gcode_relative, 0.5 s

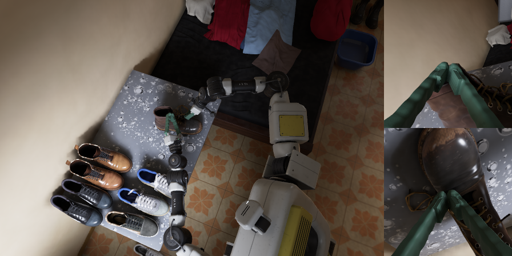R 675 -456 78, 39 22 -89, -4 98 22, 0. L 738 -380 188, 54 -84 4, -58 -40 -71, 0. Camera 352 135 1540, 17 -34 -93, -93 -38 -4

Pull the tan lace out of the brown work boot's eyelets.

T1 G91 G1 X-7.9 Y5.5 Z3.8 A0.0 B0.0 C0.0 S0.2
T2 G91 G1 X0.0 Y-0.1 Z0.0 A0.0 B0.0 C0.0 S0.4
